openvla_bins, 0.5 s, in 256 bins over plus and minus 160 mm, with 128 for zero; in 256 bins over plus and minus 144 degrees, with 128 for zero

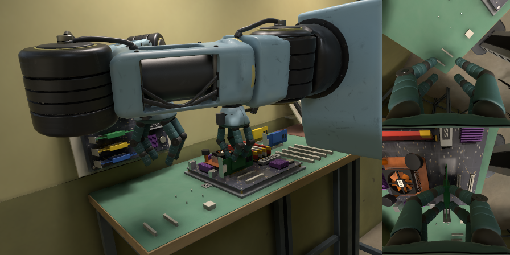R 123 72 850, 11 97 21, 56 12 -82, 5, tips 19 -10 129, 19 11 131, -19 11 131, -19 -10 130. L -65 62 668, 11 97 22, 95 -4 -31, 33, tips 19 24 131, 19 -24 131, -19 -24 131, -19 24 131. Base. Camera 350, -11 -97 -22

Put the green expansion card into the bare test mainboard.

128 127 128 128 128 128 28 128 102 143 128 164 155 128 164 155 128 93 154 128 128 128 128 128 128 75 128 128 128 128 128 128 128 128 128 128 128 128 128 128 128
